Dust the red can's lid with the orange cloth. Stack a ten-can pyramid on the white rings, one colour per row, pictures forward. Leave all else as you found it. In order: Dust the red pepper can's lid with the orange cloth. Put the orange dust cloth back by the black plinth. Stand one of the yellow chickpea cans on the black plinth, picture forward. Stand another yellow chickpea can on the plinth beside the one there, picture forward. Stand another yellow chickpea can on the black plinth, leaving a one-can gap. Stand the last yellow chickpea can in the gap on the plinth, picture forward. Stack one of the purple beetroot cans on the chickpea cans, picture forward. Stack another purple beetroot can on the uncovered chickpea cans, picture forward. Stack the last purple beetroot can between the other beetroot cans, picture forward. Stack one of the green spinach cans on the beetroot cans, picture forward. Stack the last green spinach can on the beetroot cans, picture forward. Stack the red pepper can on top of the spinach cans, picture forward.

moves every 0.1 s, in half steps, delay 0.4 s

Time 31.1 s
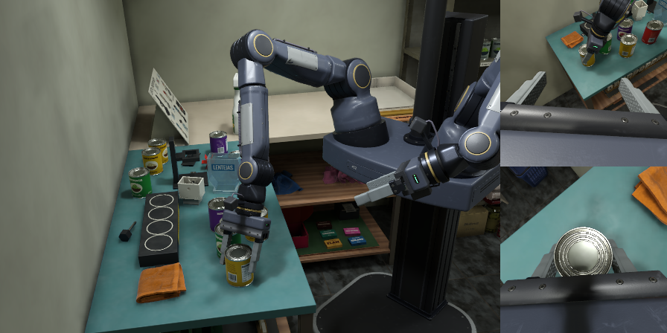C527 R484681474477586455411500546067e499569549 L552623456417551524540524588110e639529468

R500420506
R489404517499506502500
R478406533500512500500
R461422553500522500500
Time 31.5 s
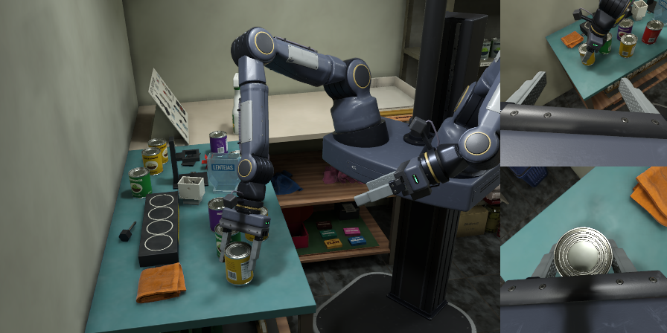C527 R484679475477586455411500546067e500566549 L552623456417551524540524588110e639529468

R451446567500530500500
R447472572500536500500
R447486572500538500500
R448496570499538502500
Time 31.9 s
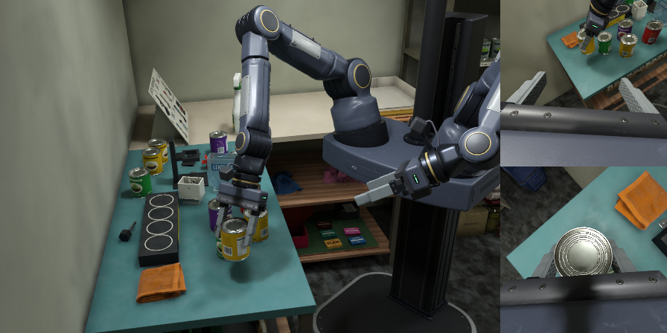C527 R481661478475586456413500549067e503554558 L552623456417551524540524588110e639529468

R447498574499540502500
R449498573500540500500
R449498575500540500500
R449500575500540500500
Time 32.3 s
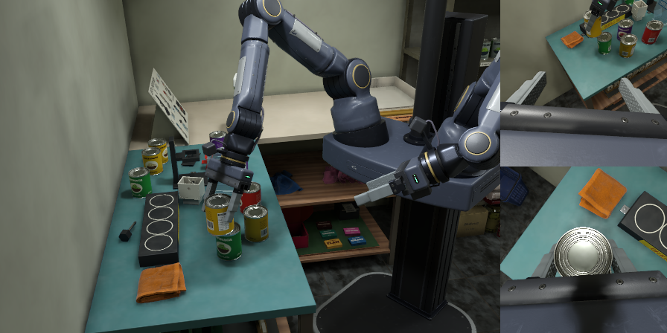C527 R471654492466586463427500569067e505547566 L552623456417551524540524588110e639530468

R449500575500540500500
R449498573500538500500
R451498575500538500500
R451498575499540502500
